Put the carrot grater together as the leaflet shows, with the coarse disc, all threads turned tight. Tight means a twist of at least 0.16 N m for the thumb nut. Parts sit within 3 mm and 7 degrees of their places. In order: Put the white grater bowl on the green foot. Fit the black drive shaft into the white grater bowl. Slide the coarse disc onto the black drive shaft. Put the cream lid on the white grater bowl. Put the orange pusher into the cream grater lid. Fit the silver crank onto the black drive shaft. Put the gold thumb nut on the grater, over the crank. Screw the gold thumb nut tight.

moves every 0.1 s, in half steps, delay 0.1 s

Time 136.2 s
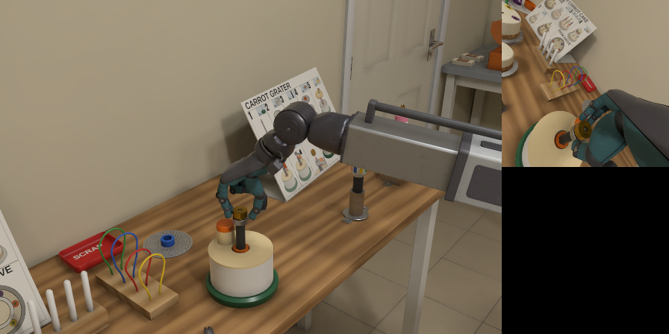C526 R493646488502600501402502521033t515523622i524572623m506571623r491531577l482532568e542597475

R501498506498430503500l500501502
R500498503497474500500
Rl500500501
hold
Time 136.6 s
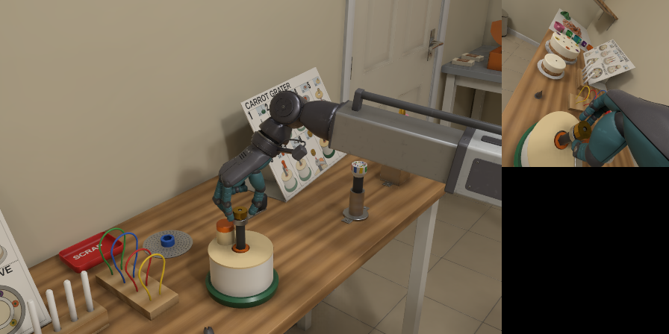C526 R493645488500600501406500467033t515523622i524572623m506571623r492531578l482532570e539597489

Rt500502500m501498500
Rt500505500i500496500m501495500
R500500503500502500500t500505500
Rt500505500i500496500m500495500
R502500501500502500500t499500500i500496500m499500500
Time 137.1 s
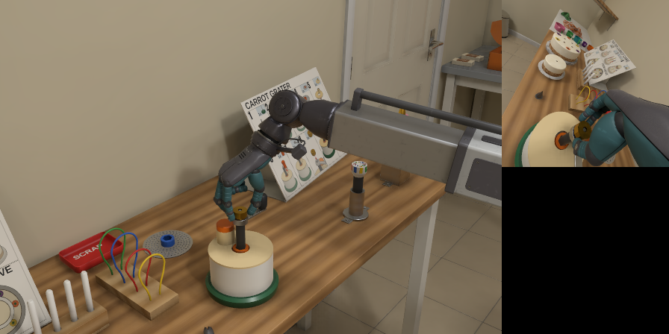C526 R492645488500600500405500468027t515527622i524569623m507568623r492531578l482532570e539597489

Ri500496500
R500500503499502502500t501513496i499495499m500492497r500500498l501500499
Rt503525490i498490497m500486494r500499496l501499496
R500498503500508500500i498490497m500487495l502499496
